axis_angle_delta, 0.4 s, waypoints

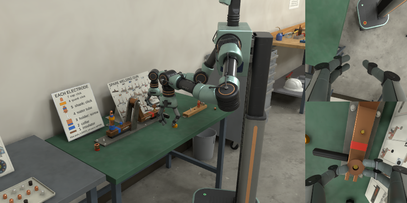R 533 -244 88, -1 0 -100, 97 -26 -1, 29, tips 0 -24 130, 12 22 131, -12 21 131. L 344 364 260, -1 -2 -100, -97 25 1, 29, tips 0 24 145, 12 -22 146, -12 -22 146. Base. Camera 137 1819 940, 18 -92 -36, -98 -19 -1

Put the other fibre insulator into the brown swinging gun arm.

right position: 0.0 0.0 -2.6; gripper: 1.4; thumb: 0.0 1.0 -0.4; index: 0.0 -1.0 -0.4; middle: 0.0 -0.9 -0.4
left position: 0.0 0.0 0.0; gripper: 2.9; thumb: 0.0 0.0 0.0; index: 0.0 0.0 0.0; middle: 0.0 0.0 0.0
base: 0.0 0.0 0.0
